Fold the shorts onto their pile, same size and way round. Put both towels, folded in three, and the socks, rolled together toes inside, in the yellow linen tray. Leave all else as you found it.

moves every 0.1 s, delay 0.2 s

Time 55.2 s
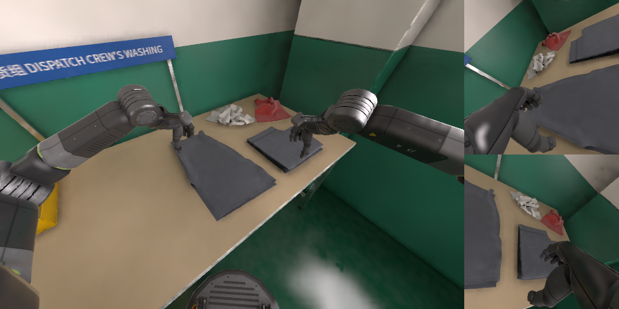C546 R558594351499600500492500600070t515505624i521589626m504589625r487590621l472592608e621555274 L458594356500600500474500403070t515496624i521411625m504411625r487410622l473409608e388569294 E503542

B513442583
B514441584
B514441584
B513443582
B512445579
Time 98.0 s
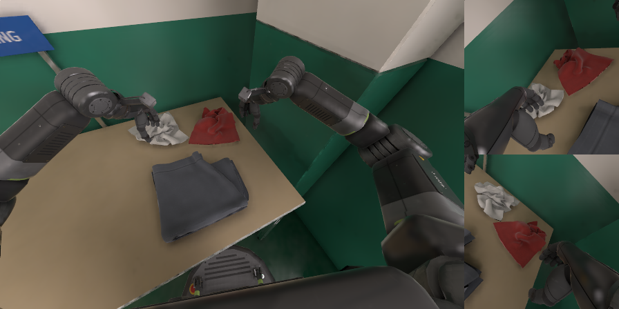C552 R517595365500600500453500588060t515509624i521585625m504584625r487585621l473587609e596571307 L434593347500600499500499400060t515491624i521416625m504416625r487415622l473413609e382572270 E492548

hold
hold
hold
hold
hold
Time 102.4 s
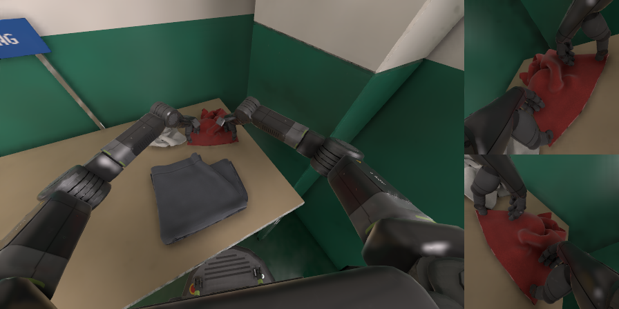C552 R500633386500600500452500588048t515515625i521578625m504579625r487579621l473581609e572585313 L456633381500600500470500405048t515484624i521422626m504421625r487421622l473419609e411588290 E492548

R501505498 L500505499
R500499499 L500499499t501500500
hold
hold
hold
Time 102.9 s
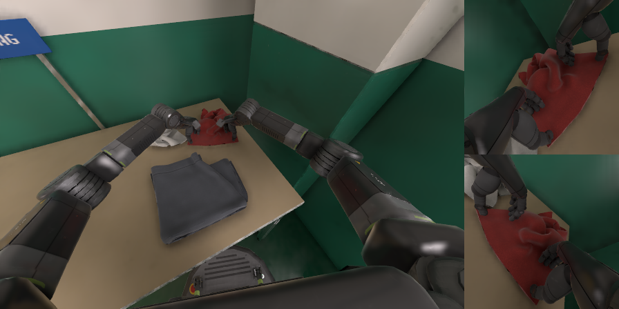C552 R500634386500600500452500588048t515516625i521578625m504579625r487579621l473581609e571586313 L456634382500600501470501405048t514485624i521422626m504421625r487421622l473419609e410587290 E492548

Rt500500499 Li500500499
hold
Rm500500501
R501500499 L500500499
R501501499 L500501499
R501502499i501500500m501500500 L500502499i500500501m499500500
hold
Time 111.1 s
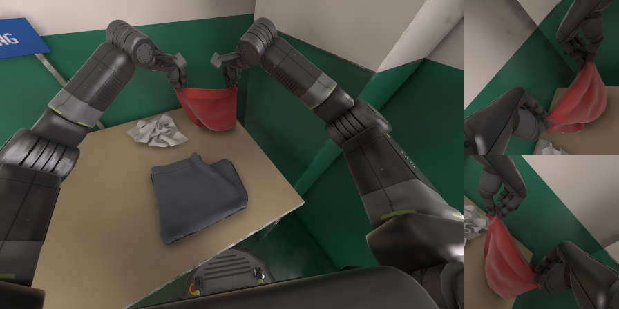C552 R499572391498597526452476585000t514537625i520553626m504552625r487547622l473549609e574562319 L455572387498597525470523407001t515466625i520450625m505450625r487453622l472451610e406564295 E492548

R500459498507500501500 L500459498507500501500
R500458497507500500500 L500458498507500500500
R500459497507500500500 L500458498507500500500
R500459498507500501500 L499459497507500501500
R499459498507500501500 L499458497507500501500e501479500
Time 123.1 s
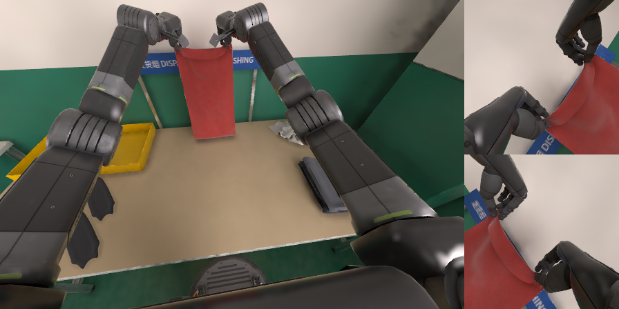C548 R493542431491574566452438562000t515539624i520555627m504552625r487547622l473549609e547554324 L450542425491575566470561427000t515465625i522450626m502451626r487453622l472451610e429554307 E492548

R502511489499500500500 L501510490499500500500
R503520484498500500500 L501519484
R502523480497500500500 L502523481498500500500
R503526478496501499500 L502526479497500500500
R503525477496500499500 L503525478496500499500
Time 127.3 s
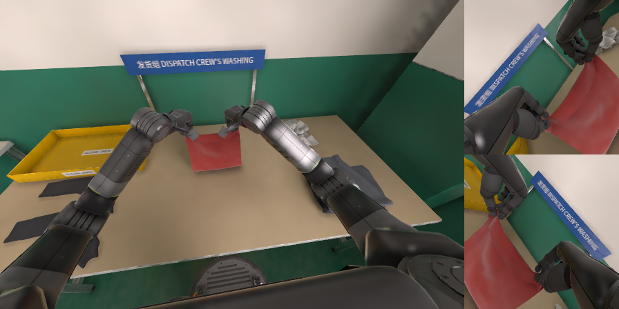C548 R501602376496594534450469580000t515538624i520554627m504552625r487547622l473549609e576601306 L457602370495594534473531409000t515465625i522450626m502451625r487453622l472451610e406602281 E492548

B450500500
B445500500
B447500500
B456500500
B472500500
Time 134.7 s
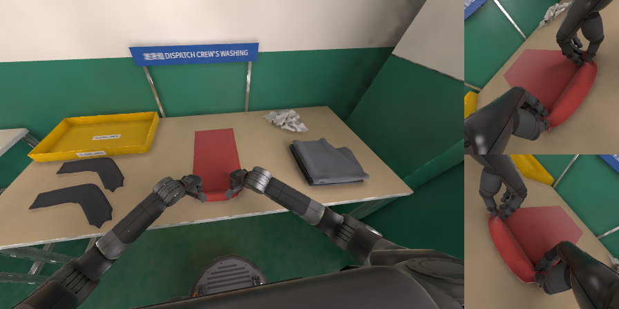C548 R506659340500600499448500586008t516537623i521559626m504562625r486562623l469564612e586621280 L462659334500600500474500403009t515465624i522443626m503439627r486438624l470437612e404621251 E492548

R501498498t500492499i500509498r502506499l502506499 L500499497t500508500i499493499m501495498r501494499l501492499
R502499498t500499500i500502500 L500499497t500501500l501495499
R502499498t500502500m500500501 L499499497
R501499497500501500500t500501500 L499499497
R501499497 L500499497499500500500t500499500
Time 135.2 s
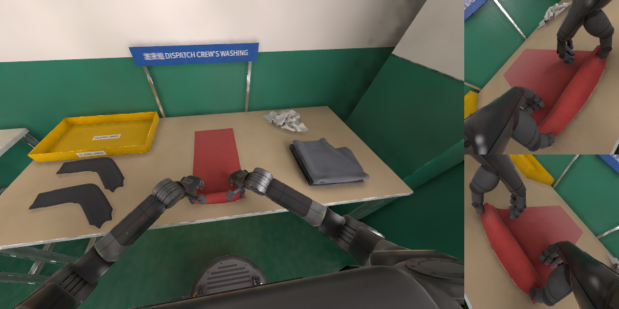C548 R506659338500600499448500586057t515511624i521582625m504582625r488582622l473584610e587621279 L462659332500600501474500403056t515489624i521418626m504418625r487418622l472416609e404621250 E492548

R501499497 L500498497
R501499497 L500498497
R501499497 L499499497
hold
hold
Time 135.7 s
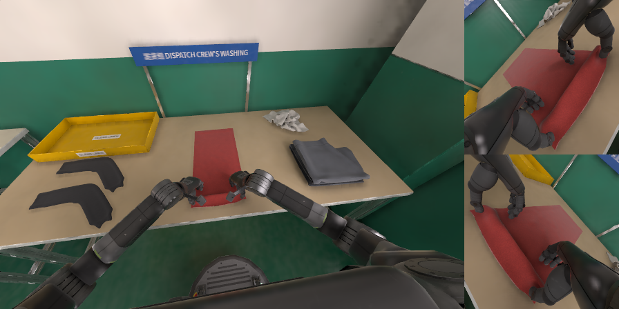C548 R507659337500600500449500586055t515512624i521582626m504582626r488583622l473584610e587621278 L462659331500600500474500403055t515488624i521418626m504418625r487418622l472416609e403621249 E492548

hold
R501491502501501500500 L500491501e497497505
R501483503 L499483503501498500500e497496508
R502477507501502500500 L498477507501497500500
R502477511500503500500 L496477510500496500500
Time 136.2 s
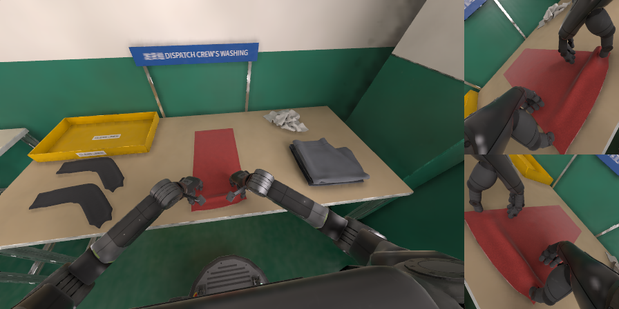C548 R507657337500600500450500586055t515512624i521582626m504582626r488583622l473584610e588621278 L461657331500600500474500403055t515488624i521418626m504418625r487418622l472416609e402621250 E492548

R500480517500505500500 L496480516500496500500
R498485521500505500500 L495486520500495500500
R498489528500505500500 L494489527500495500500
R498491532500505500500 L494491531500495500500
R497494532500505500500 L495494533500495500500
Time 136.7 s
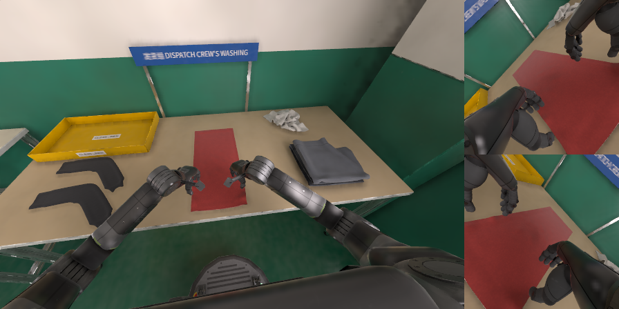C548 R507648345500600501456499590055t515512624i521582626m504582626r488583622l473584610e585619284 L459648338500600500482500402055t515488624i521418626m504418625r487418622l472416609e403619256 E492548

R497495531500504500500 L494496531500496501500
R497497525500503500500 L495497525500497500500
R498498519 L497497518501498500500
R499499509501501500500 L499498509
hold
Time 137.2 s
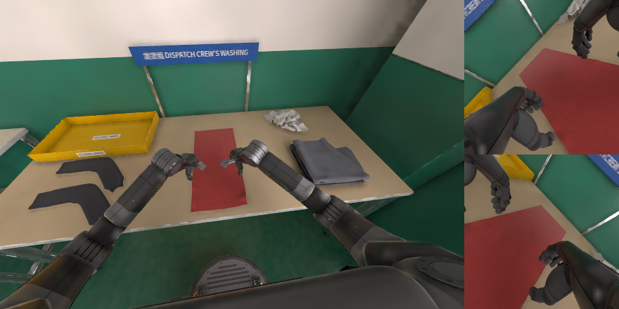C548 R506646360500600500462500592055t515512624i521582626m504582626r488583622l473584610e577616291 L457646353500600499489499401055t515488624i521418626m504418625r487418622l472416609e408616266 E492548

L500499499
hold
hold
R499509501t500503500i500499500m500499500r500497500l500498500 L504509502t500498500m500501500r500502500l500503500
R499518502t501511499i500494499m500496499 L508519504500501500500t500491499i500504499m500503499
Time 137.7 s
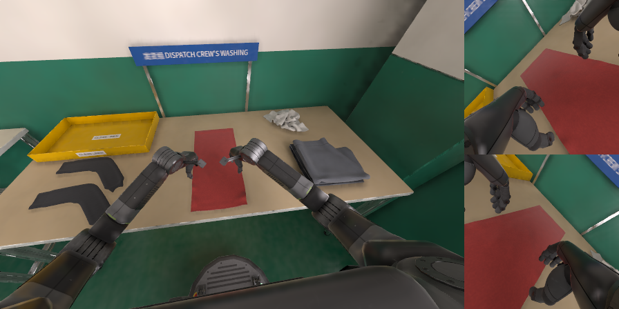C548 R506645362500600500462500593055t515512624i521582626m504582626r488583622l473584610e576616293 L456645355500600501489500401055t515488624i521418626m504418625r487418622l472416609e409616268 E492548

R498524502t500503500i500498500m500499500 L511524505t500498500i500501500m500502500l500502500
R498522503t501511499i500493499m500495499e498501498 L509522505500501500500t500494500i500503500m500502500
R499513502500500500500t500496500i500501500m500499500e499500500 L506514502500501500500t500503500i500501500
Lt500502500i500501500
R500499499m500502500
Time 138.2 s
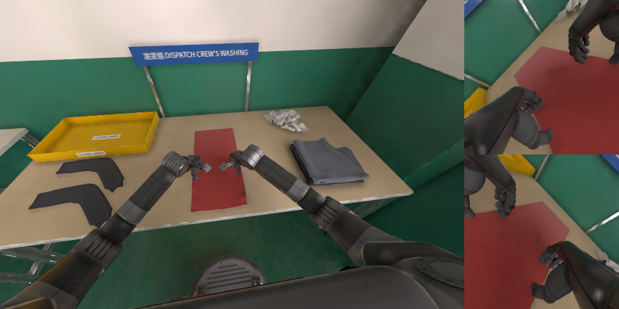C548 R505655363500600500462500593042t516520624i521576625m504578625r488580622l473582610e575617291 L460655357500600500487500401047t515483624i521420626m504421625r487419622l472418609e413618268 E492548

hold
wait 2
R500499499
R500501499 L500501500
R500503499500499500500 L501503500
R500504499 L501505499
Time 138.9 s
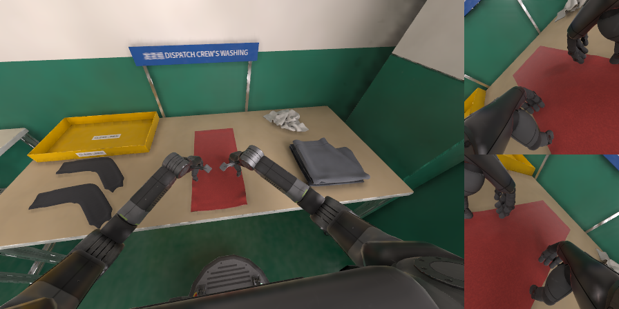C548 R505656363500600500463500593050t515515624i521579625m504580625r488580622l473582610e575617291 L460656357500600500487500401049t515485624i521421626m504421625r487419622l472418609e413618268 E492548

R500504499 L501505499
R500505499 L500504499
R500505499 L500504499
R500505499 L500504499
R500504499 L500504499
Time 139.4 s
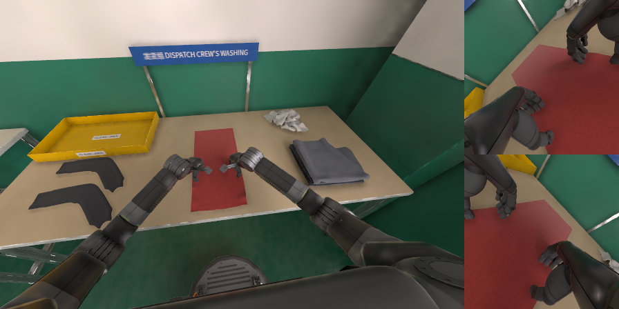C548 R505658363500600500462500592050t515515624i521579625m504580625r488580622l473582610e575618291 L460658358500600500487500401049t515485624i521421626m504421625r487420622l472418609e414618268 E492548

R500504499 L500504500
R500504499 L500505499
R500505499 L501505499
R500505499i500501500 L500505499m500499500
R500498499t500500501 L500499499
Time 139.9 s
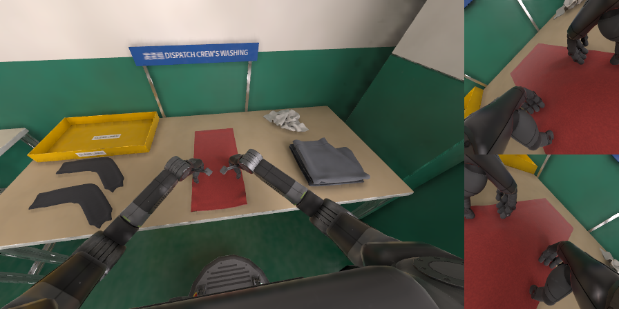C548 R505661363500600500462500592050t515514624i521579625m504580625r488580622l473582610e575618290 L460661358500600500487500401049t515485624i521421626m504421625r487420622l472418609e414619267 E492548

Rm500500501 Li501499500
Ri500501501
hold
hold
Lt500501501
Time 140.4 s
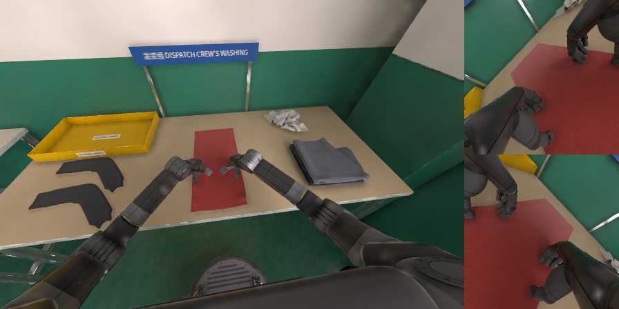C548 R505660363500600500462500592050t515514625i521579626m504579625r488580622l473582610e574618290 L460661358500600500487500401050t515486624i521421625m504421625r487420622l472418609e415619267 E492548

R501501499
Rt500500499i500500499 L500501499
R501502499 Lm500499501
L501502499
hold
R500502499i500499500m500500499 L500502499t500501499
hold
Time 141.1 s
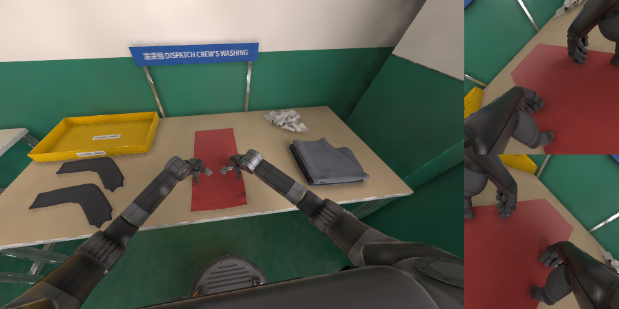C548 R505661364500600500462500592051t515514624i521580625m504580626r488580622l473582610e575618290 L460661358500600500487500401050t515486625i521421625m504421626r487420622l472418609e415619268 E492548

Li500499500
hold
Rt499501501m500499501
L500502499m499499500
Rt500503501i500497501m500498501r500497500l500499500 Lt500498500i500502500m500503500r500503500l500503500
R501503499t500505500i500495500m500495500r500495500l500497500 Lt500495500i500505500m500505500r500505500l500506500
Ri500495500r500495500l500497500 L500503499r500505500
R501503499t500505500i500495500m500495500r500495500l500497500 Li500505500m500505500r500506500l500506500
Rt500505500i500495500m500495500r500495500l500497500 Lt500496500i500505500m500505500r500506499l500505500
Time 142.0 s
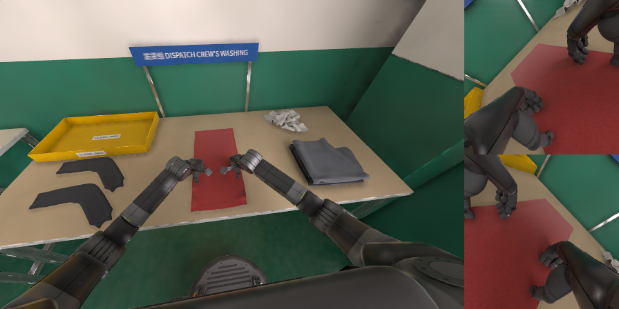C548 R505661364500600500462500592048t515515625i521578626m504578625r488577622l473581610e574618290 L460661358500600501487501401048t515485624i521422625m504422625r487422622l472421609e415619268 E492548

Ri500495500m500495500r500495500l500497500 L500503498499501500500i500505500m500505500r500506499l500505500
Rt500505500i500495500m500495500r500495500l500497500 Lt500496500i500505500m500505500r500506500l500505500
Rt500506500i500495500m500495500r500495500l500496500 Lt501496500i500505500m500505500l500505500
Ri500495500m500495500r500495500 Lt501496500i500505500m500505500r500505500l500505500
Rt500506500i500495500m500495500r500495500l500496500 Lt501496500i500505500m500505500r500506500l500505500
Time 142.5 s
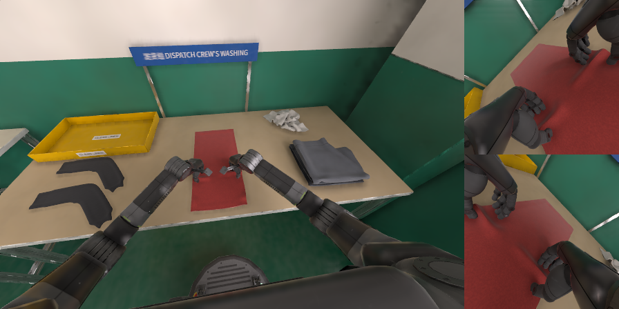C548 R505661364500600500462500592037t515519625i521571625m504571625r488570622l473576610e574618291 L460661358500600501486501401037t514481624i521429625m504429625r487431621l472429609e414619268 E492548

Rt500507499i500494500m500495500r500495500l500496500 Lt500496500i500506500m500505500l500505500
Rt501507499i500494500m500495500r500494500l500496500 Lt500496500i500506500m500505500r500505500l500505500
R501503500t501507500i500494500m500495500r500494500l500495500 Lt500495500i500506500m500505500r500506500l500505500
Ri500494500m500495500r500494500l500495500 Lt500495500i500506500m500505500l500505500
Rt500504500i500493500m500495500r500494500l500494500 Lt500495500i500507500m500505500r500506500l501505500
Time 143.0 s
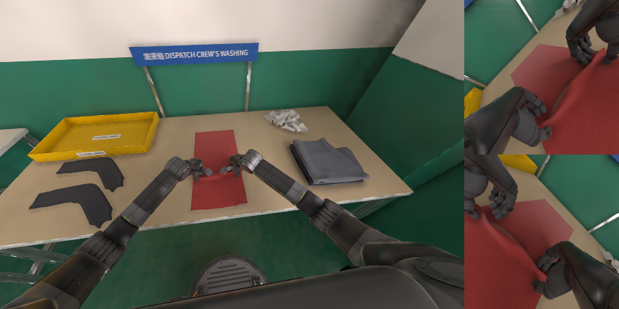C548 R504661364500600500462500592022t515527624i521564626m504564625r488562622l473570610e574618291 L460661358500600501486501401026t515476624i521435626m504436625r487439622l472437609e414619268 E492548

Rt500506500i500493500m500494500r500494500l500494500 Lt500495500i500507499m500505500r500506500l501505500
Rt500507499i500492499m500494499r500494500l500494500 Lt500495500i500508499m500506500r500506500l500505500
Ri499491499m500494500r500494500l500494500 Lt500494500i500508499m500506500r500506500l500505500
Rt500507499i499492498m500494499r500494500l500494500 Lt500494500m500506500r500505500l500505500
Ri499492498m500495500l500494500 Lt500493500i499507499m500506499l500504500
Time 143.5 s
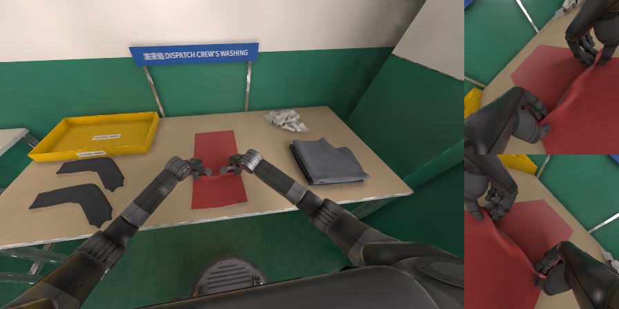C548 R504660364500600500462499592009t515533625i522556626m504557626r488552622l472561610e574618291 L461661358500600501486501401013t515470625i522443626m504442626r487448622l472445609e414619268 E492548

Rt500507500i500497499m500494500l500494500 Lt500492499i499506498m500507499
Rt500503499l500494500 Lt500491498m500504499
Rt500505499i500497499m500498499r500500499l501495499 L498503499t501478493i499511496m500507497
Rt501518494i499489496m500495497 Lt503468486i498516493m500510494
Rt503530489i498483493m500492496 Lt503465483i498519491m500511494
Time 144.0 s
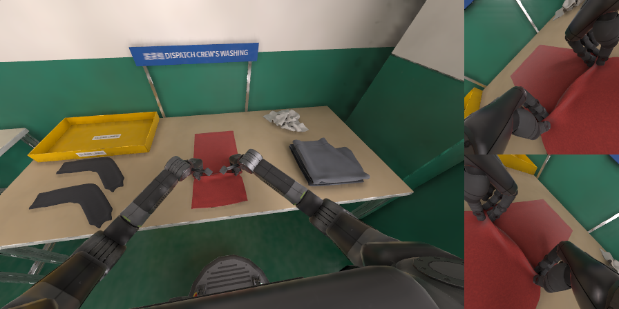C548 R504660364500600501462499592002t515534626i521552626m504552627r487547622l472552610e574618291 L461660358500600500486501401004t516467625i521449625m504447627r487453622l472451609e415619268 E492548

Rt504538482i497479490m501489494 Lt503465483m501510495
hold
hold
L498503500i498520491
hold
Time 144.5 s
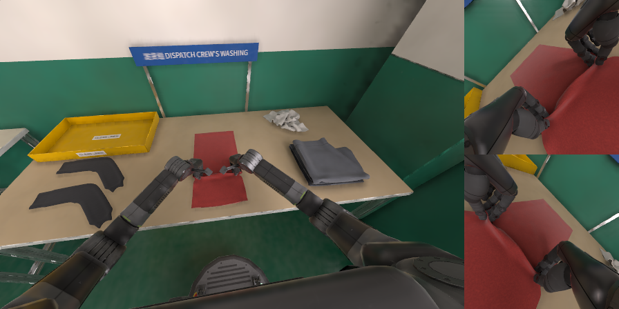C548 R504660364500600500462500592000t516537625i522551626m505551626r487547621l473549609e574618291 L461661358500600500486500401000t516463625i521449626m504450625r487453622l472451609e414619268 E492548

hold
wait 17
R501496501 L497495501
R501486502 L497486502
R501472505 L497472505500499500500
R500461507 L498461506
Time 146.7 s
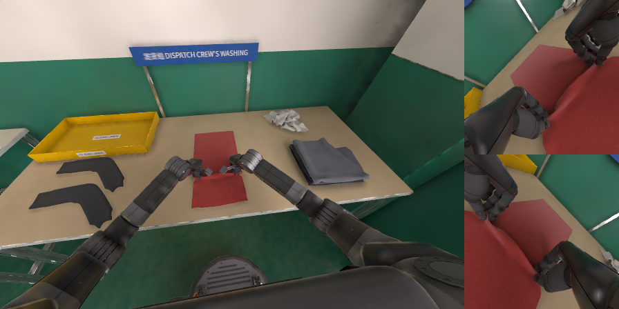C548 R504660364500600500462500592000t516537625i522551626m505552626r487547621l473549609e574618291 L461660358500600500486500401000t516464625i521449626m505450625r487453622l472451609e414619268 E492548

R500457508500499500500 L498456507500499500500
R499457509 L497456508500499501500
R499458510501500501500 L498458509502499501500
R499458511504500501500 L498459511504500501500
R499459512505500500500 L498460512505500501500
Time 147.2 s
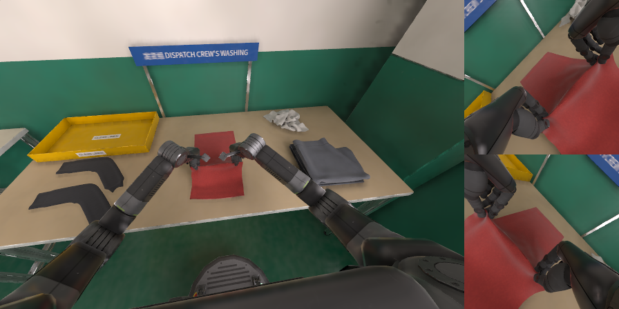C548 R505643367500600500461500592000t516537625i522551626m505552626r487547621l473549609e574613297 L459642361500600500488500401000t516464625i521449626m505450625r487453622l472451609e413614274 E492548

R499459513505500500500 L498459513505500501500
R498460514505500501500 L498459514505500501500
R498460515505500501500 L497460515505500501500
R498461516505500501500e495481516 L497461516506500500500
R498460517506500501500e495479516 L497460517506500500500
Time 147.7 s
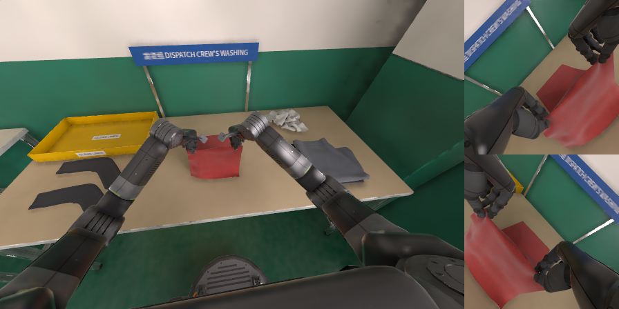C548 R504622374499600508461493592000t516537625i522551626m505552626r487547621l473549609e572606304 L458622368498600508488508401000t516464625i521449626m505450625r487453622l472451609e414607281 E492548

R498461516506500500500 L497461516505500501500
R498460515506500500500 L498460515505500501500
R499460514506500501500 L498460514506500501500
R499460513506500501500 L498459513507500501500
R498459512507500501500 L498459512507500501500
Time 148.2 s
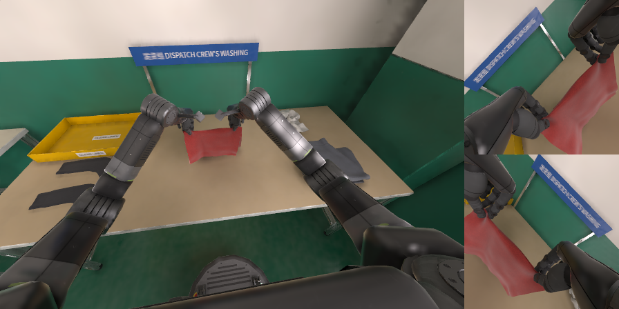C548 R502605382498599516461484591000t516537625i522551626m505552626r487547621l473549609e569596311 L457605376497599516488515402000t516463625i521449626m505450625r487453622l472451609e415598290 E492548

R498458512508500501500 L498459512508500501500e499479512
R499459512508500501500 L498460512508500501500
R499460511508500501500 L498460511508500501500
R499459511509500501500 L498459511508500501500
R499459511509500501500 L498459510509500501500
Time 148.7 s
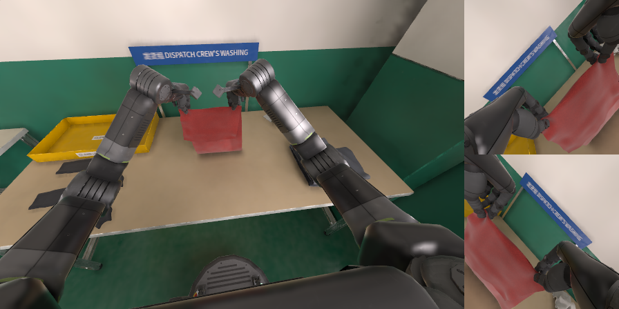C548 R501582390496596529462472588000t516537625i522551626m505552626r487547621l473549609e565587317 L456582384495596529488528405000t516463625i521449626m505450625r487453622l472451609e416588296 E492548

R499459510508500501500 L498459510509500501500
R499459510508500501500 L498459510508500501500
R499463509508500501500 L499463509507500501500
R499469507507500501500 L499468507506500501500
R499475505505500501500 L499475505506500501500
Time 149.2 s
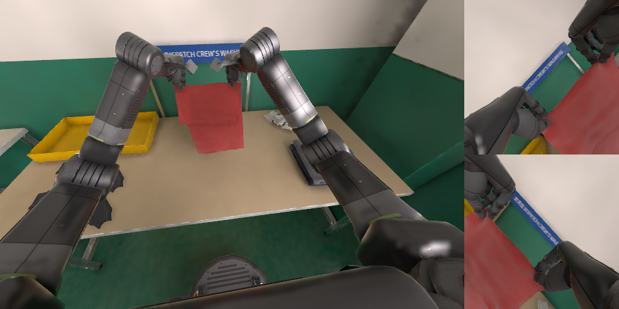C548 R500562397494591542462459583000t516538625i522551626m505552626r487547621l473549609e562577321 L455562391494590542487541410000t516463624i521449626m505450625r487453622l472451609e418578301 E492548

R500482503503500501500 L499481503
R500490501502500500500 L499490501502500500500
hold
R501498499
hold
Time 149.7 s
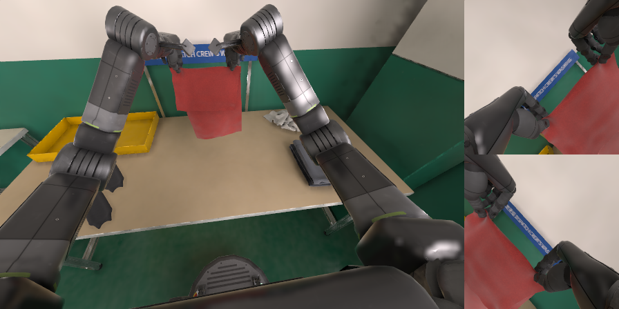C548 R500551400493587548463453580000t516538625i522551626m505552626r487547621l473549609e560571322 L455550394493587549487548413000t516463624i521449626m505450625r487453622l472451609e419572303 E492548

hold
hold
hold
hold
hold
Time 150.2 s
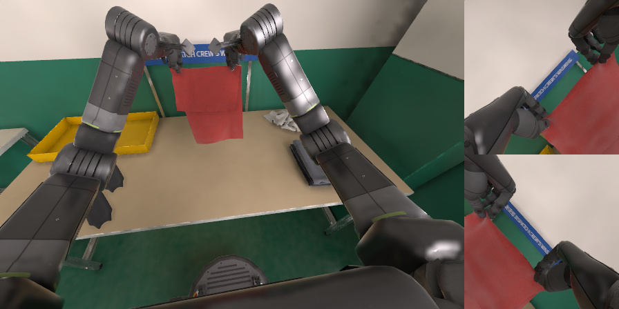C548 R500550400493587549463452580000t516538625i522551626m505552626r487547621l473549609e560571322 L455551394493587549487548413000t516463624i521449626m505450625r487453622l472451609e419572303 E492548

hold
hold
hold
hold
hold
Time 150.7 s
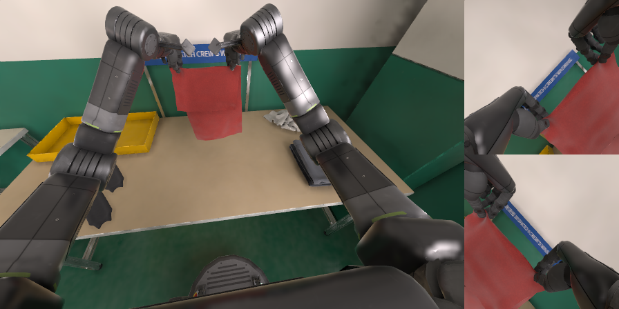C548 R500550400493587549463452580000t516538625i522551626m505552626r487547621l473549609e560571322 L455551394493587549487548413000t516463624i521449626m505450625r487453622l472451609e419572303 E492548

hold
hold
hold
hold
hold
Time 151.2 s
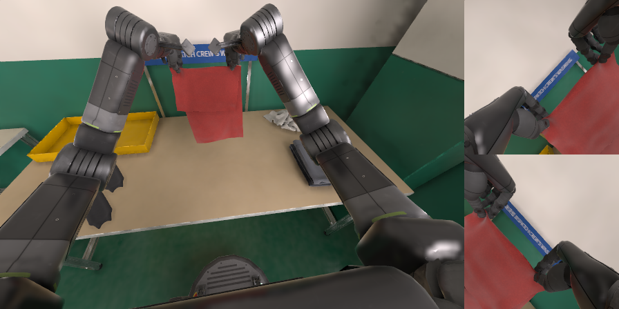C548 R500551400493587549463452580000t516538625i522551626m505552626r487547621l473549609e560571322 L455551394493587549487548413000t516463624i521449626m505450625r487453622l472451609e419572303 E492548

hold
hold
hold
hold
hold
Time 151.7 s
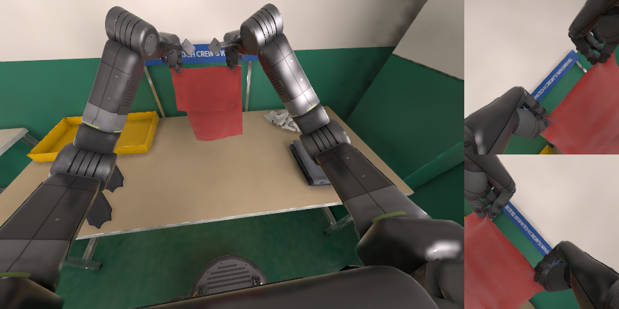C548 R500550400493587549463452580000t516538625i522551626m505552626r487547621l473549609e560571322 L455551394493587549487548413000t516463624i521449626m505450625r487453622l472451609e419572303 E492548

hold
hold
hold
hold
hold
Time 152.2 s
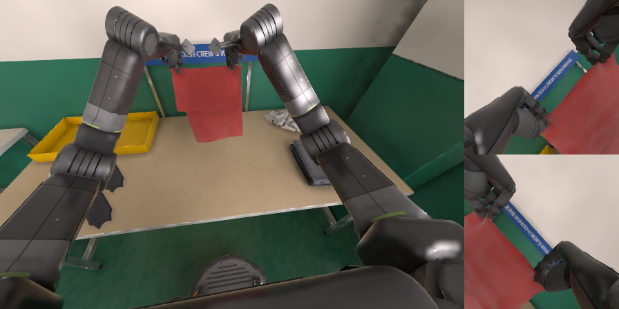C548 R500550400493587549463452580000t516538625i522551626m505552626r487547621l473549609e560571322 L455551394493587549487548413000t516463624i521449626m505450625r487453622l472451609e419572303 E492548

hold
hold
hold
hold
hold
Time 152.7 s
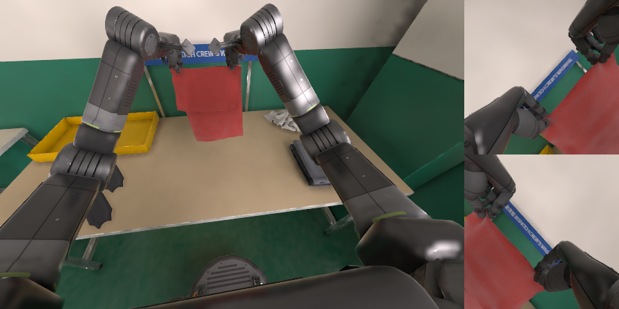C548 R500550400493587549463452580000t516538625i522551626m505552626r487547621l473549609e560571322 L455551394493587549487548413000t516463624i521449626m505450625r487453622l472451609e419572303 E492548

hold
hold
hold
hold
hold
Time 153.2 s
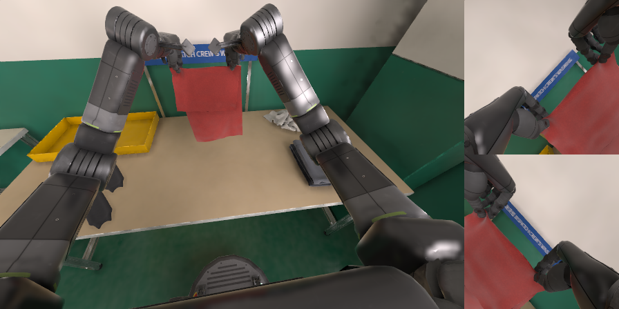C548 R500550400493587549463452580000t516538625i522551626m505552626r487547621l473549609e560571322 L455551394493587549487548413000t516463624i521449626m505450625r487453622l472451609e419572303 E492548

hold
hold
hold
hold
hold
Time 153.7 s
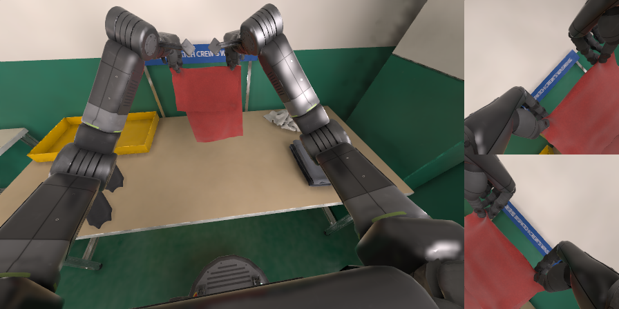C548 R500550400493587549463452580000t516538625i522551626m505552626r487547621l473549609e560571322 L455551394493587549487548413000t516463624i521449626m505450625r487453622l472451609e419572303 E492548

hold
hold
hold
hold
hold
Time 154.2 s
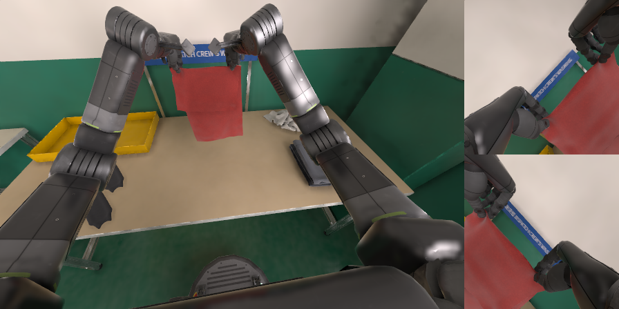C548 R500550400493587549463452580000t516538625i522551626m505552626r487547621l473549609e560571322 L455551394493587549487548413000t516463624i521449626m505450625r487453622l472451609e419572303 E492548

hold
hold
B501502500
B503507501
B505514501
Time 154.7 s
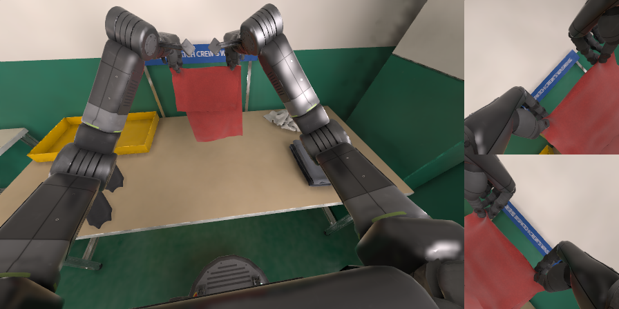C548 R500550400493587549463452580000t516538625i522551626m505552626r487547621l473549609e560571322 L455551394493587549487548413000t516463624i521449626m505450625r487453622l472451609e419572303 E492548

B507521502
R495499499 B509528502
B511534503
B513540503
B515545504
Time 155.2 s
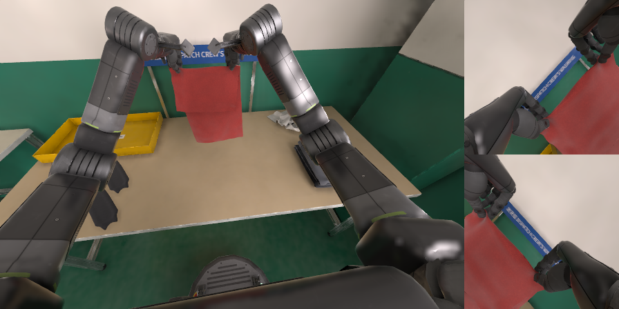C548 R499551400493587549463452580000t516538625i522551626m505552626r487547621l473549609e559571323 L454550394493587549487548413000t516463624i521449626m505450625r487453622l472451609e417572303 E492548

B517550504
B518555504
B520560504
B521562505
B522566506
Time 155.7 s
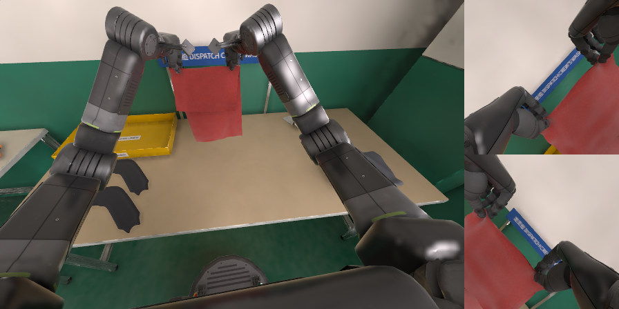C548 R500551400493587549463452580000t516538625i522551626m505552626r487547621l473549609e559571323 L454550394493587549487548413000t516463624i521449626m505450625r487453622l472451609e418572303 E492548

B522568506
B523569505
B524571505
B524571505
B523571506
